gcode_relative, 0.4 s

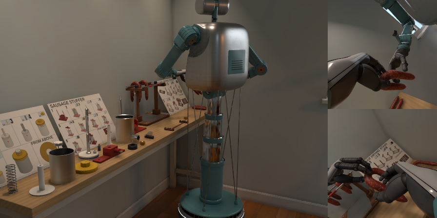R 320 -165 1050, 44 84 -30, 85 -51 -17, 37, tips 15 21 124, 21 73 126, 3 73 125. L 363 -140 1084, -14 -64 -76, 23 72 -65, 20, tips 15 -30 124, 21 -65 125, 4 -65 125. Base. Camera -1378 1735 1376, 72 -67 -20, -68 -73 0

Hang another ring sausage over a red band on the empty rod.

T1 G91 G1 X-5.3 Y-8.7 Z3.0 A0.0 B0.0 C0.0 S37.4
T1 M100 (middle) 1.0 1.7 0.0
T2 G91 G1 X4.1 Y4.3 Z6.5 A0.0 B0.0 C0.0 S4.9
